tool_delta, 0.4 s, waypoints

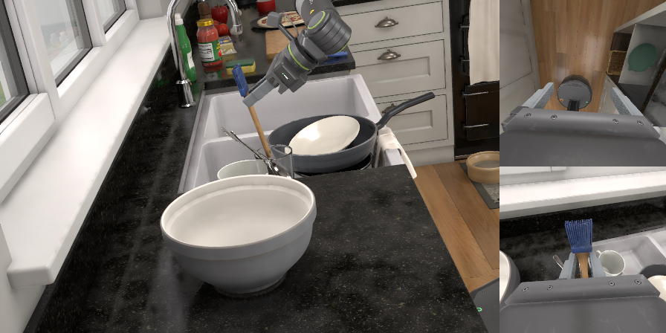R -60 428 1363, -79 57 23, 22 -8 97, 25. L 604 417 1075, 0 100 0, -100 0 1, 110. Camera 641, -6 39 92, 99 15 0

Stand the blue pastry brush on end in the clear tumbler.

R463500524500500500497 L500500500500500500500
